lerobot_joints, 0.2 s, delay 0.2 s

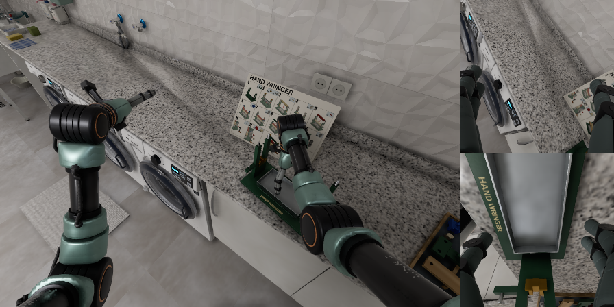R joints 41 -6 54 -13 -106 49, 578 -216 96, -19 -15 -97, 68 -73 -2, 112, tips 0 -65 146, 12 64 146, -12 64 147. L joints 22 11 122 4 -83 126, 633 288 385, 87 7 -49, 29 -87 40, 126, tips 0 75 145, 12 -74 147, -12 -74 147. Torso joints 899. Base. Head 0 49. Camera 133 1 757, 66 0 -75, 0 -100 0
{"right_j1.pos": 41.0, "right_j2.pos": -6.1, "right_j3.pos": 54.0, "right_j4.pos": -13.1, "right_j5.pos": -106.1, "right_j6.pos": 48.8, "right_grip.pos": 88, "right_thumb_x.pos": 0.0, "right_thumb_y.pos": -64.9, "right_thumb_z.pos": 145.7, "right_index_x.pos": 11.5, "right_index_y.pos": 63.9, "right_index_z.pos": 146.2, "right_middle_x.pos": -11.5, "right_middle_y.pos": 63.5, "right_middle_z.pos": 146.9, "left_j1.pos": 21.7, "left_j2.pos": 10.6, "left_j3.pos": 122.2, "left_j4.pos": 4.2, "left_j5.pos": -83.0, "left_j6.pos": 125.6, "left_grip.pos": 100, "left_thumb_x.pos": 0.0, "left_thumb_y.pos": 75.1, "left_thumb_z.pos": 145.4, "left_index_x.pos": 11.5, "left_index_y.pos": -74.1, "left_index_z.pos": 146.5, "left_middle_x.pos": -11.5, "left_middle_y.pos": -74.1, "left_middle_z.pos": 146.5, "t1.pos": 898.5, "forward.pos": 0.0, "left.pos": 0.0, "turn_left.pos": 0.0, "pan.pos": 0.0, "tilt.pos": 48.7}

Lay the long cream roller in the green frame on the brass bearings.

{"right_j1.pos": 46.3, "right_j2.pos": 3.4, "right_j3.pos": 57.1, "right_j4.pos": -4.1, "right_j5.pos": -107.3, "right_j6.pos": 33.2, "right_grip.pos": 88, "right_thumb_x.pos": 0.0, "right_thumb_y.pos": -64.8, "right_thumb_z.pos": 145.8, "right_index_x.pos": 11.5, "right_index_y.pos": 64.8, "right_index_z.pos": 146.1, "right_middle_x.pos": -11.5, "right_middle_y.pos": 63.7, "right_middle_z.pos": 146.9, "left_j1.pos": 21.7, "left_j2.pos": 10.7, "left_j3.pos": 122.2, "left_j4.pos": 4.2, "left_j5.pos": -83.0, "left_j6.pos": 125.6, "left_grip.pos": 100, "left_thumb_x.pos": 0.0, "left_thumb_y.pos": 75.2, "left_thumb_z.pos": 145.4, "left_index_x.pos": 11.5, "left_index_y.pos": -74.1, "left_index_z.pos": 146.5, "left_middle_x.pos": -11.5, "left_middle_y.pos": -74.1, "left_middle_z.pos": 146.5, "t1.pos": 898.5, "forward.pos": 0.1, "left.pos": 0.0, "turn_left.pos": 0.0, "pan.pos": -0.1, "tilt.pos": 48.7}
